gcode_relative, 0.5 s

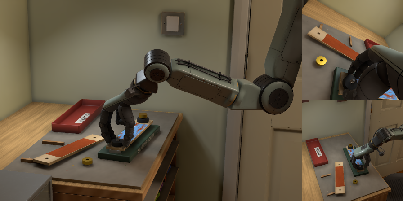R 533 270 915, 0 0 -100, 98 -18 0, 39, tips 20 27 148, 31 85 149, 8 85 150, -13 49 80. Camera -190 1415 1407, 46 -85 -27, -88 -48 2

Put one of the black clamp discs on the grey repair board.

G91 G1 X0.1 Y0.1 Z-0.7 A0.0 B0.0 C-0.5 S31.4
M100 (thumb) -0.2 3.4 0.0
M100 (index) -0.9 1.3 0.2
M100 (middle) 0.0 -3.8 -0.9
